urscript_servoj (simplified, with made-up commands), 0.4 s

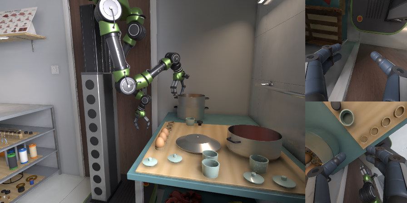R joints -41 6 117 9 -85 168, 408 83 1014, -2 -2 -100, -57 -82 3, 43, tips 0 -31 145, 12 30 147, -12 29 146. L joints -1 -40 101 1 -92 1, 107 220 711, 15 0 -99, -99 0 -15, 64, tips 0 41 145, 12 -40 146, -12 -40 146. Torso joints 714. Base. Camera 506 -1052 1163, -23 96 -18, 97 23 -1
right: servoj([-0.7092, 0.0983, 2.0429, 0.1600, -1.4881, 2.9287])
right: rq_move(168)
right: set_thumb([0.000, -0.031, 0.145])
right: set_index([0.012, 0.030, 0.147])
right: set_middle([-0.012, 0.029, 0.146])
left: servoj([-0.0253, -0.7047, 1.7541, 0.0136, -1.5984, 0.0230])
left: rq_move(126)
left: set_thumb([0.000, 0.041, 0.145])
left: set_index([0.012, -0.040, 0.146])
left: set_middle([-0.012, -0.040, 0.146])
set_torso([0.714])
set_base([0.000, 0.000, 0.0000])

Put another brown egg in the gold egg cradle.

right: servoj([-0.4475, -0.1837, 2.2587, 0.1719, -1.4314, 2.8916])
right: set_thumb([0.000, -0.030, 0.145])
right: set_index([0.012, 0.029, 0.147])
right: set_middle([-0.012, 0.030, 0.146])
left: servoj([-0.0259, -0.7046, 1.7540, 0.0133, -1.5983, 0.0238])
left: rq_move(125)
set_base([0.000, 0.000, -0.0001])
